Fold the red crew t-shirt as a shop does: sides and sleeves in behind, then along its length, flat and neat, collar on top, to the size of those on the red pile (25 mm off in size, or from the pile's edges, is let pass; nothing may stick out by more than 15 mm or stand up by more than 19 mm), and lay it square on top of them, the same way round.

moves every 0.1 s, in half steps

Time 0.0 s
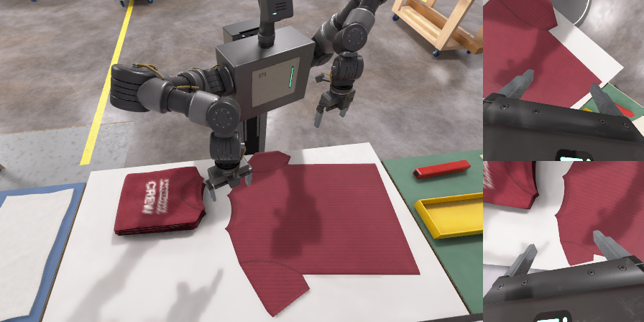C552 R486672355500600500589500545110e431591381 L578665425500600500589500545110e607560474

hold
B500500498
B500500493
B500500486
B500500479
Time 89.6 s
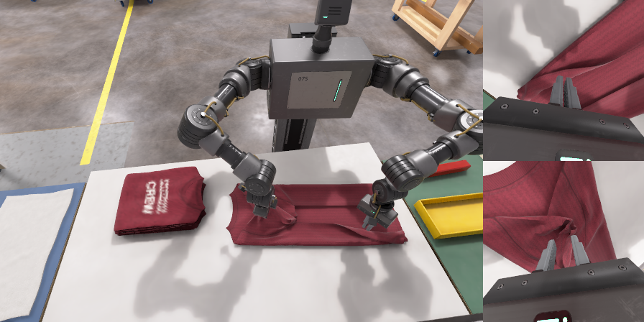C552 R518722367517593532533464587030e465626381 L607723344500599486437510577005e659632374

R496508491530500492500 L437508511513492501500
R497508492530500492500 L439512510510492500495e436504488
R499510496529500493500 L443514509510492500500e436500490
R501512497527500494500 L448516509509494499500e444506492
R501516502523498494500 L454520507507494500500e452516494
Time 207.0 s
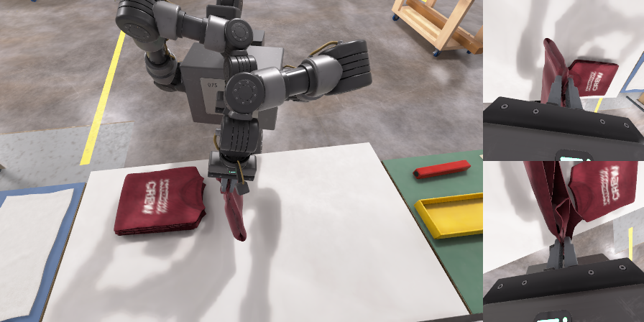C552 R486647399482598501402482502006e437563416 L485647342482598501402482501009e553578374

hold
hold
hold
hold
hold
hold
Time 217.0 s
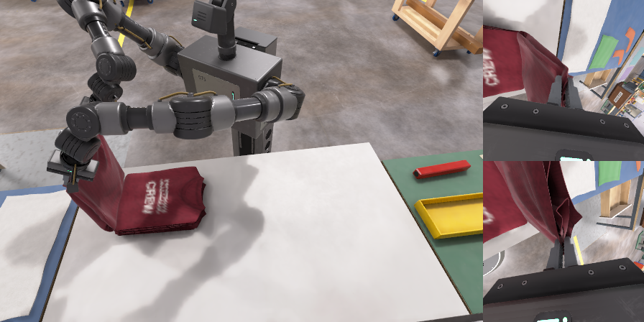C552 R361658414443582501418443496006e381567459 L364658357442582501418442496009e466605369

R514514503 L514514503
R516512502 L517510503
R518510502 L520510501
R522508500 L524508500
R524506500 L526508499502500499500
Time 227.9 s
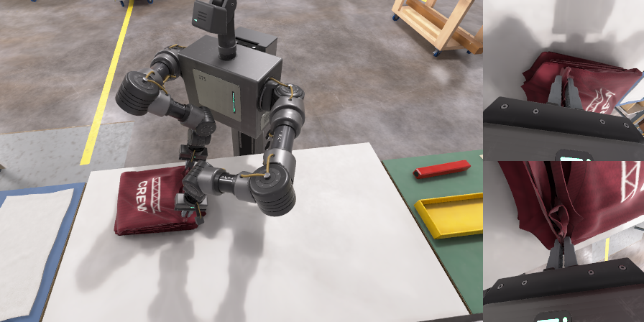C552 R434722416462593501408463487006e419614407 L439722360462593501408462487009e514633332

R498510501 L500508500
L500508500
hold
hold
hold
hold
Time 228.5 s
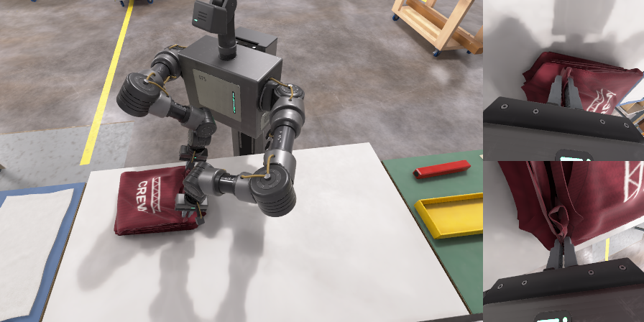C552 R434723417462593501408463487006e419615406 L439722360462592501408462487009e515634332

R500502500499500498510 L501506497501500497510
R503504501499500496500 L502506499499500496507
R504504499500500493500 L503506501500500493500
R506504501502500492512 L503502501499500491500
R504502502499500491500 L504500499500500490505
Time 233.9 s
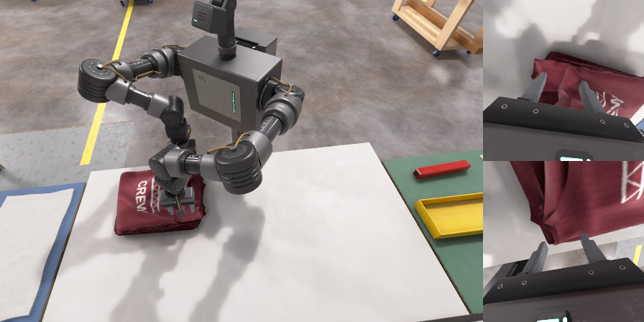C552 R433714416494600500401494487064e387610418 L438714359495600500401495487064e494621341

R471480496499500498500
R457474493
R445470486501502497500
R442470481501502497497e449472549
R442472479e455472547
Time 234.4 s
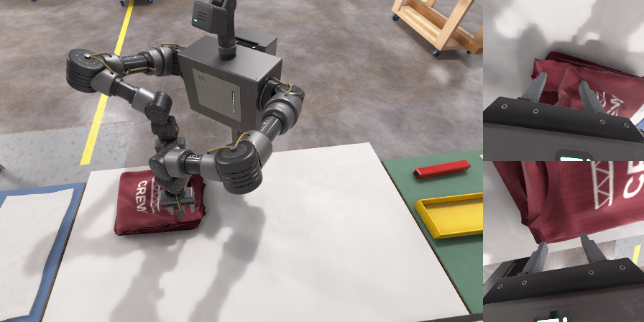C552 R422708414496600500401496488061e376605426 L437714359495600500401495487064e494621341

R444474478e459482542
R443478473e459492540
R443482469499500498500e462496537
R443486466501502497500e471496532
R444486463
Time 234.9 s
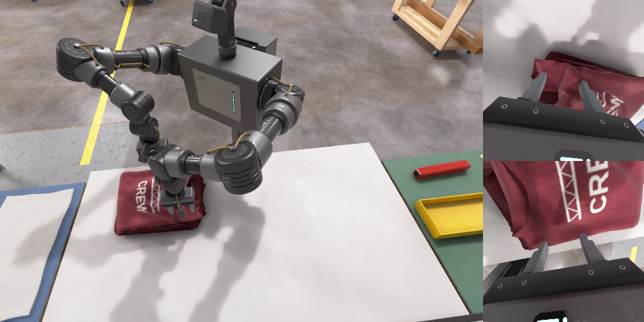C552 R410703408497600500401497487061e367602436 L438714359495600500401495487064e494621341

R448486458
R449486453499500498497
R448488451499502498497
R446490449499502498500
R449492450
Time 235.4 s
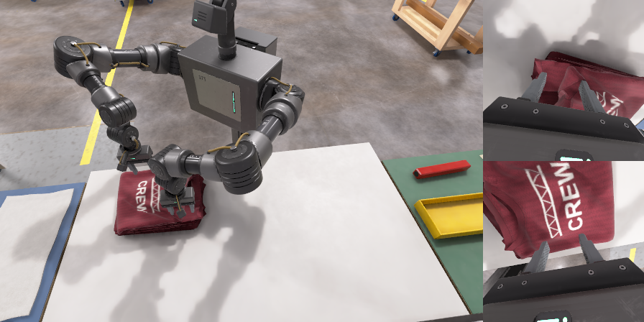C552 R397700397499600500401499489058e363602439 L438714359495600500401495487064e494621341

R451494446499500498500
R456496445
R456498445e515502483
R457500447
R458500444
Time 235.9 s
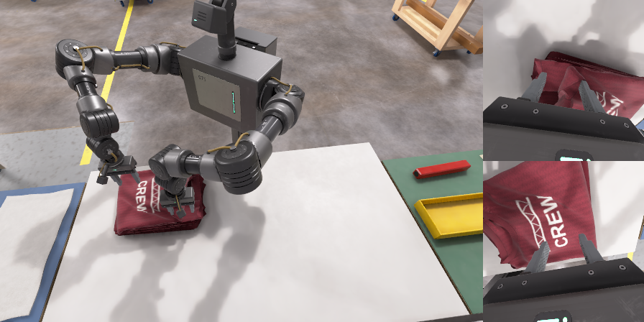C552 R385699382500600500401500489058e365604436 L437714359495600500401495487064e494621341

R459500443
R461500442
R461500439
R464502440
R467502440
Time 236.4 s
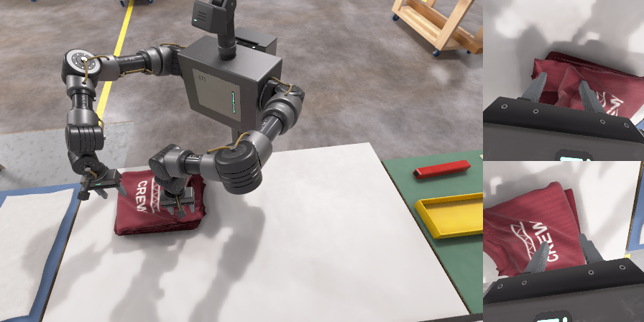C552 R375699368500600500401500489058e372608427 L437714359495600500401495487064e494621341

R471502447e537532458
R478502460e528532467
R487502473
hold
R498500497
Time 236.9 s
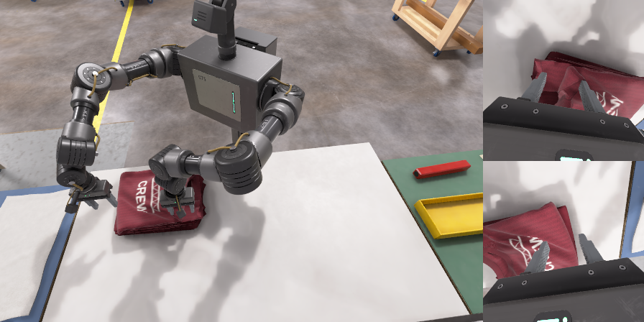C552 R371700359500600500401500489058e379614420 L437714359495600500401495487064e494621341

hold
hold
hold
R502502496500500500497
R504506495501498497495
R508512490499494496500
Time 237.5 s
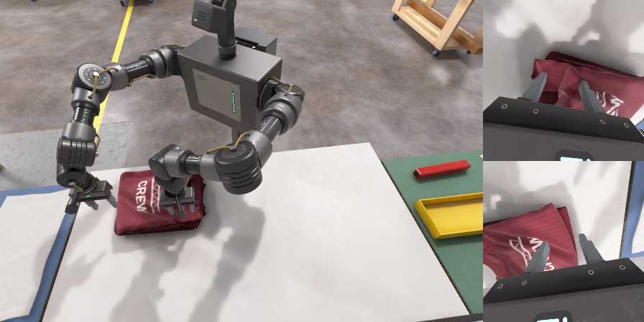C552 R371700359501600500401501489055e380614420 L437714359495600500401495487064e494621341

R508518487498492494496
R510522483500490493500
R509524484500490493500
R510524483498490494500
R508524487498492494497
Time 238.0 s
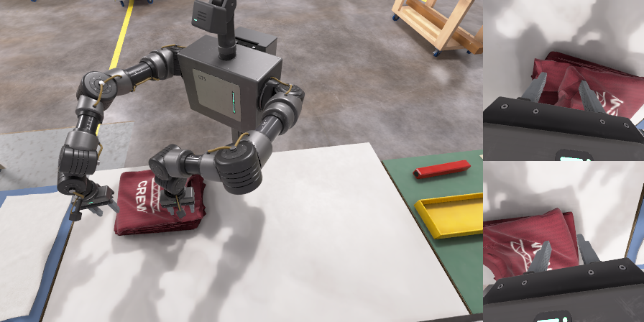C552 R373705355505600500402505482051e382620417 L437714359495600500401495487064e494621341

R508524487499494496500
R505526489499494496500
R506528491
R504528492499496496500
R504530495
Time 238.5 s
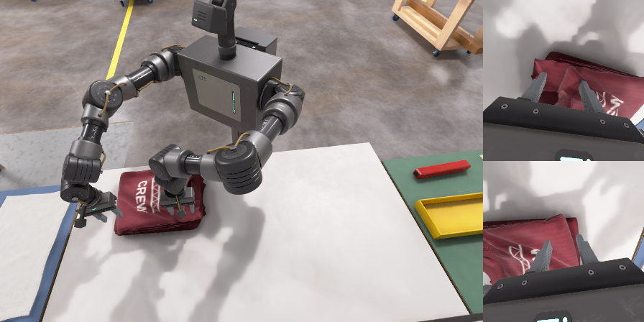C552 R375712353510600500403509477048e385626414 L438714359495600500401495487064e494621341

R502530496
R502530499
R502530499
R500532500
R500534500
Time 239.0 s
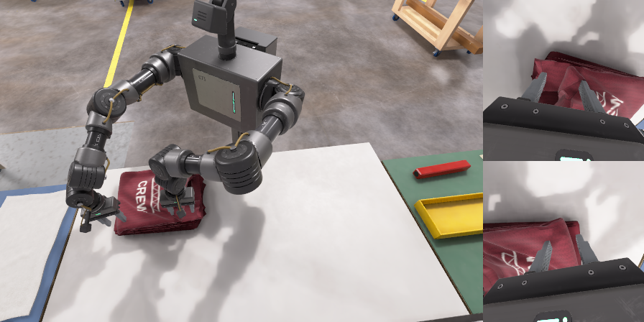C552 R375719352510599500403510476048e386631413 L438714359495600500401495487064e494621341

R498536501
R500532500
R500528500
R500518500
R500512500
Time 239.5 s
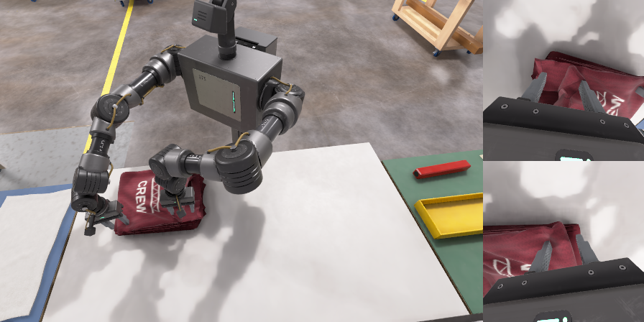C552 R375725352511599500403510476048e386636412 L438713359495600500401495487064e494621341

R500512500
hold
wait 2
R500508500500498500500
R500504500500498500492
R503504501499500498500
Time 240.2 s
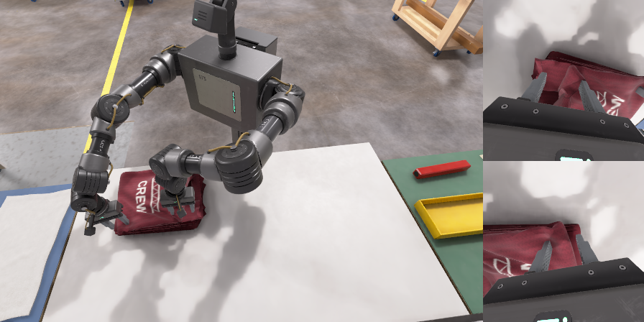C552 R375725352511599500404511475048e386636412 L438714359495600500401495487064e494621341

R506504501501500497487
R504504502501500497500
R504506502501500497492
R506504501499500496500
R506504501499500496493
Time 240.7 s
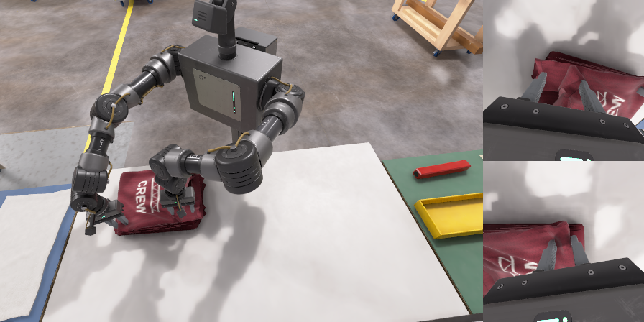C552 R377725352514599500404514475029e385636413 L438714359495600500401495487064e494621341

R507504503
R508506502501500497492
R509504503499500496500
R511506502501500494492
R509504503501500494500
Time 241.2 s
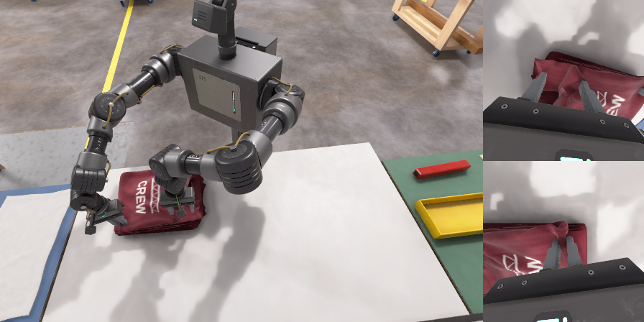C552 R378725353518598499405517475014e383636414 L438714359495600500401495487064e494621341

R509506503501500494494
R508506504
hold
hold
hold
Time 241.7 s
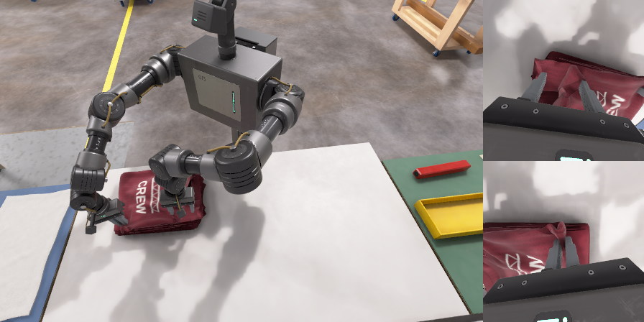C552 R379725353520598499405519475009e383636414 L437714359495600500401495487064e494621341

R504506502502500499495
R504506502
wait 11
R504504502
R504500502
R502496503500502500500
R501490502501502502500
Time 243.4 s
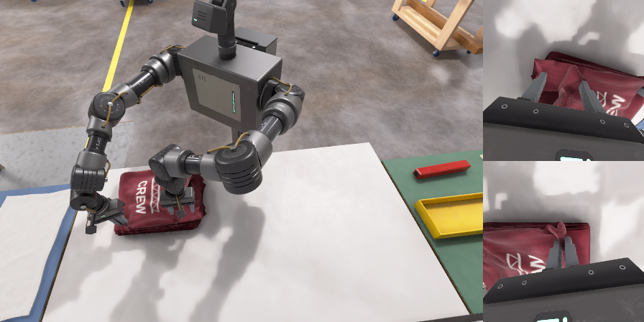C552 R379724353520598500405520476008e383635414 L438714359495600500401495487064e494621341

R499490503
R498492501501502502500
R495496503499504503500
R494498502501504504500
R494498502502504503500
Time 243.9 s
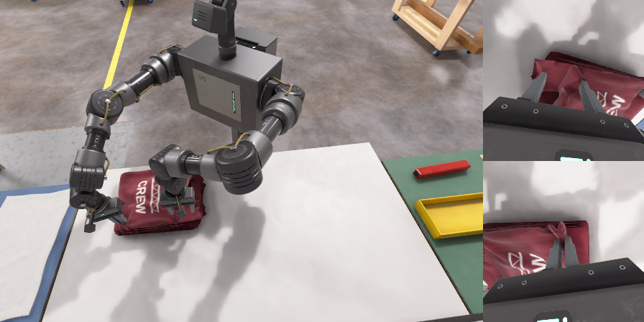C552 R379723354518598499404518478008e382633415 L438714359495600500401495487064e494621341

R494500502502504503500
R494500502501504504500
R492500503501504504500
R491500504501506504500
R489500505501506504500
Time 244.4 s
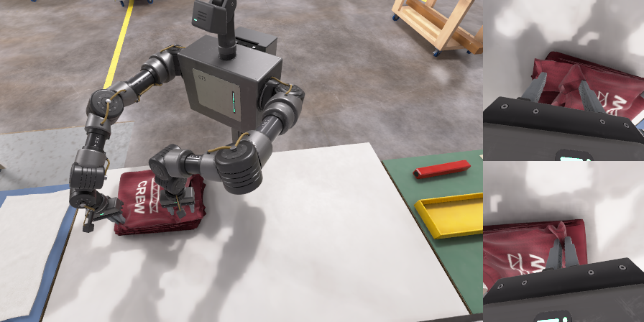C552 R377722354515599500403515482008e382633414 L438714359495600500401495487064e494621341

R488500503501506504500
R488500503501506504500
R488502503502508503500
R486502505501508504500
R488502503
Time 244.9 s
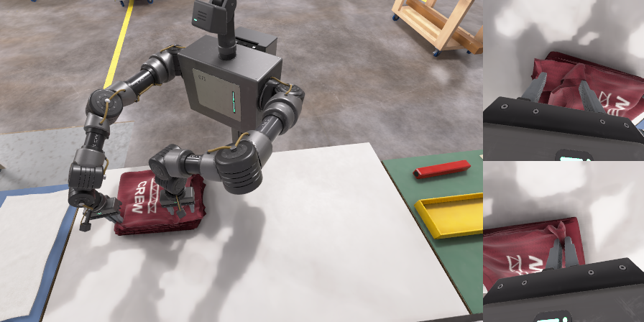C552 R374723355512599500401512488008e382633415 L438714359495600500401495487064e494621341

R491500501499504503500
R496500501501502502500
hold
hold
hold
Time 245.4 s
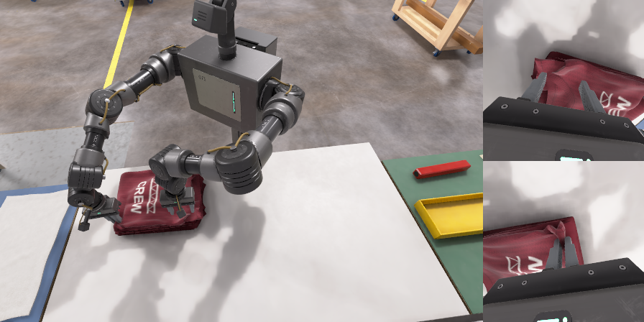C552 R373723355511599500401511489008e381633415 L438714359495600500401495487064e494621341

hold
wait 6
R497500499
R496500501
R493500500
R493500500499500503500
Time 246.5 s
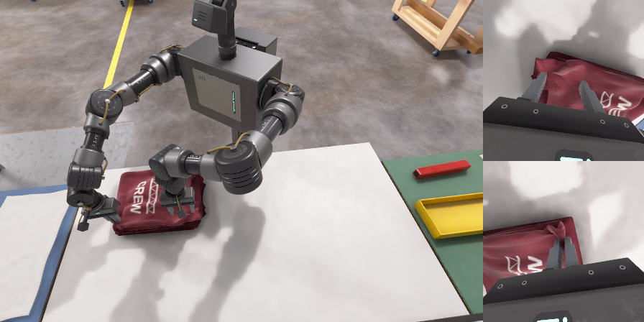C552 R372723355510599500401510489008e382633415 L438714359495600500401495487064e494621341

R492500498
R492500498
R490500500
R490500500501500502500
R489500498
